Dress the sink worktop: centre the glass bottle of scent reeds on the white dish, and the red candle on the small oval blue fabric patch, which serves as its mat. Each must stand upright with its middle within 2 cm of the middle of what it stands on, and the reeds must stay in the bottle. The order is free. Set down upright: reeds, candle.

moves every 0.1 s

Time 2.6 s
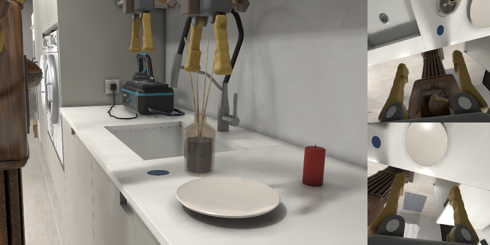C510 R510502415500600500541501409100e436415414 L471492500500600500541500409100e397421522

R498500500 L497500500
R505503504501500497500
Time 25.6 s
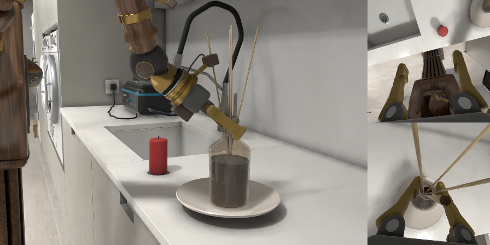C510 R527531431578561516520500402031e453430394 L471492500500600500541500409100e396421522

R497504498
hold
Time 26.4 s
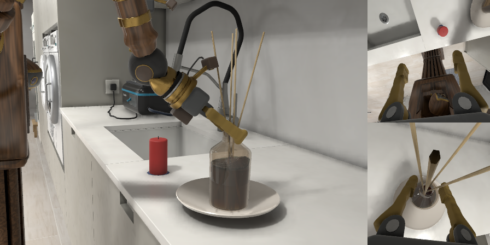C510 R526532431578561516520500402059e454431394 L471492500500600500541500409100e396421522

R499500498500500500528
hold
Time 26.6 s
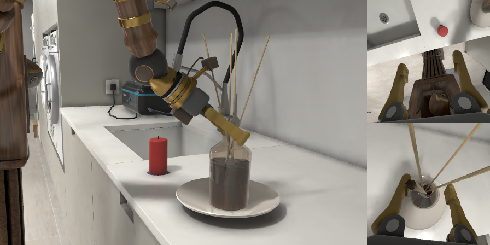C510 R526532431578561516520500402078e455432394 L471492500500600500541500409100e396421522

R499499499
R493498498
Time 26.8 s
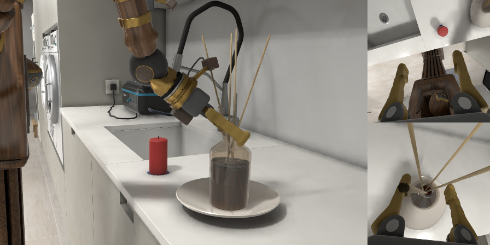C510 R527532431578561516520500402078e455432394 L471492500500600500541500409100e396421522

R482497496
R468497492500500499500e499501498
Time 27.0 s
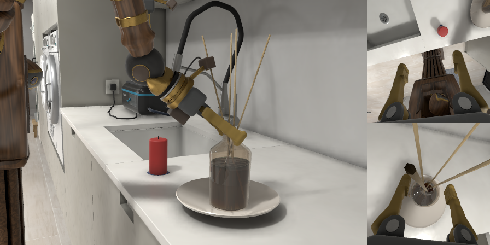C510 R524532430578561516520500402078e454431393 L471492500500600500541500409100e396421522

R457497489e497500493
R453498488
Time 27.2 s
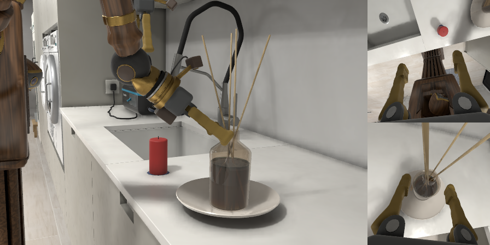C510 R517532429578560516520500402078e452430391 L471492500500600500541500409100e396421522

R457498489
R468499491
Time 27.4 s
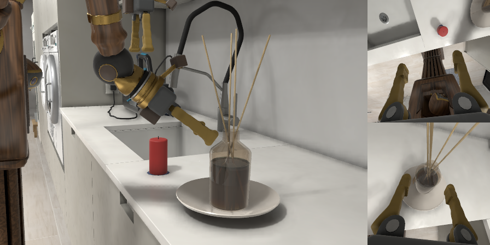C510 R510532428578560516521500402078e450430388 L471492500500600500541500409100e397421522

R481500494
R491500496
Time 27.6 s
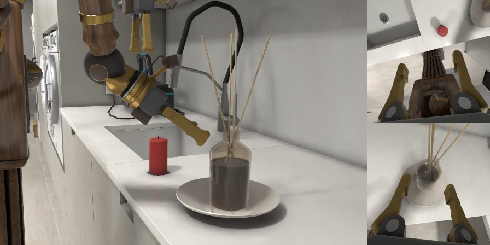C510 R507532427578560516520500402078e449429387 L471492500500600500541500409100e397421522

hold
hold
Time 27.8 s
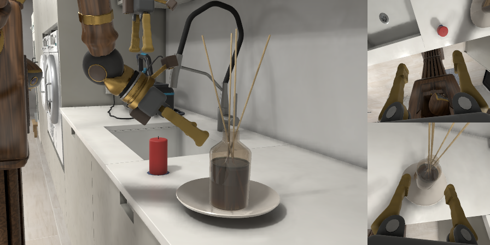C510 R507532427578560516520500402078e449429387 L471492500500600500541500409100e397421522

R498499499
hold
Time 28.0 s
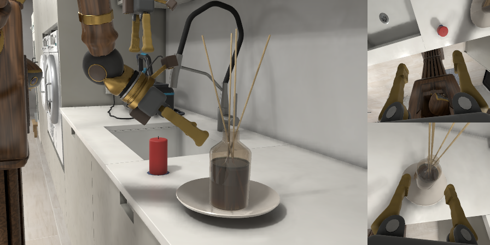C510 R507532427578560516520500402078e449429387 L471492500500600500541500409100e396421522

hold
hold
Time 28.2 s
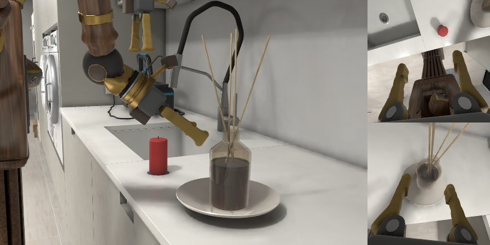C510 R507532427578560516520500402078e449429387 L471492500500600500541500409100e396421522

hold
hold
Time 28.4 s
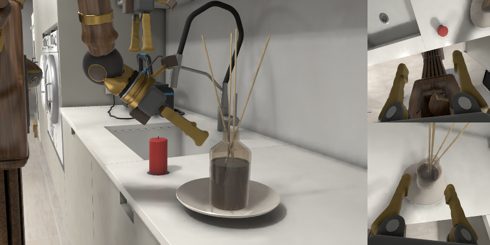C510 R507532427578560516520500402078e449429387 L471492500500600500541500409100e396421522

hold
hold
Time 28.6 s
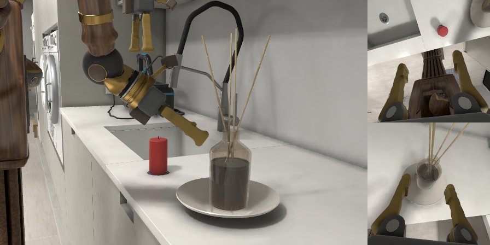C510 R507532427578560516520500402078e449429387 L471492500500600500541500409100e396421522

hold
hold
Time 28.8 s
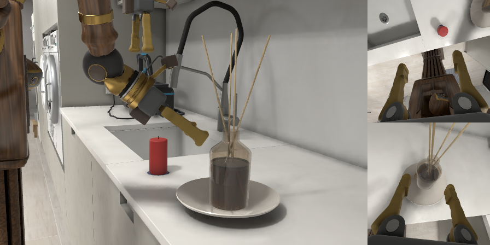C510 R507532427578560516520500402078e449429387 L471492500500600500541500409100e396421522

hold
hold
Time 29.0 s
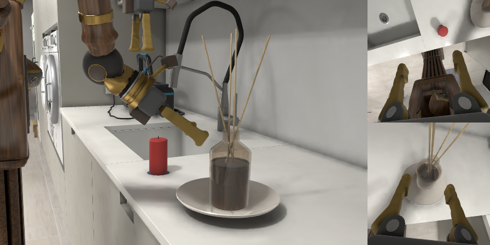C510 R507532427578560516520500402078e449429387 L471492500500600500541500409100e396421522

done
